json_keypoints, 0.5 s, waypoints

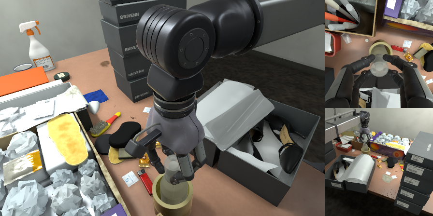R 134 942 173, 0 1 -100, 98 17 0, 16, tips 19 -15 146, 18 17 146, -18 17 145, -18 -15 145. Camera -38 1087 494, 64 -46 -61, -61 -79 -4
{"arm": {"points": [133.6, 941.5, 292.6, 116.2, 939.0, 172.6, 151.3, 945.2, 172.7], "thumb": [18.9, -15.0, 146.1], "index": [18.4, 16.6, 145.5], "middle": [-18.4, 17.3, 145.5], "ring": [-18.4, -15.1, 145.4]}}

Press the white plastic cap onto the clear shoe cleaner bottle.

{"arm": {"points": [133.8, 942.6, 291.5, 114.1, 939.4, 171.4, 153.7, 946.4, 171.5], "thumb": [19.2, -17.9, 146.2], "index": [18.4, 19.4, 145.7], "middle": [-18.4, 20.0, 145.5], "ring": [-18.4, -18.1, 145.4]}}
